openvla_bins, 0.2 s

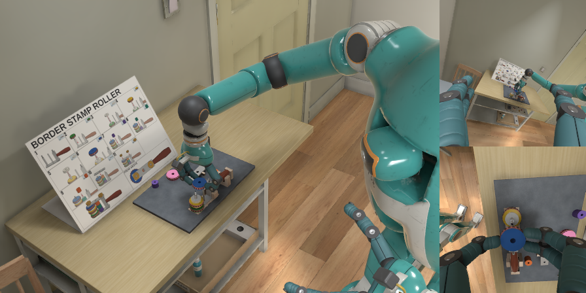R -51 101 1354, 4 78 62, -81 -34 49, 32, tips 0 -26 129, 12 23 131, -12 23 131. L 155 154 762, -68 -36 63, 61 -76 22, 126, tips 0 75 145, 12 -74 147, -12 -74 147. Base. Camera 993, -5 -78 -62

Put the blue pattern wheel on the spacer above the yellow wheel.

122 132 122 128 128 128 35 128 128 128 128 128 128 128 128 128 128 128 128 128 128 128 255 128 128 128 128 128 128 128 128 128 128 128 128
